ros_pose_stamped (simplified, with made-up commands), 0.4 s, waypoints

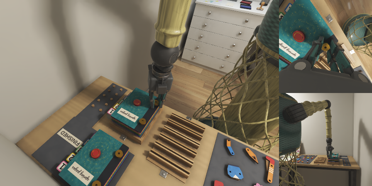R 588 -116 901, 0 -1 -100, -93 36 0, 22. Base. Camera 834 220 1375, -31 -62 -72, -91 42 3
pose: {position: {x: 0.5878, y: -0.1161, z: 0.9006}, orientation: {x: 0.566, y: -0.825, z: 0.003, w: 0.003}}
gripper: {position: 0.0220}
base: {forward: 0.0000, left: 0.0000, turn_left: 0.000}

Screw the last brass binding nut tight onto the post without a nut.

pose: {position: {x: 0.5892, y: -0.1169, z: 0.9004}, orientation: {x: 0.150, y: -0.989, z: 0.006, w: 0.000}}
gripper: {position: 0.0124}
base: {forward: 0.0003, left: 0.0000, turn_left: 0.000}
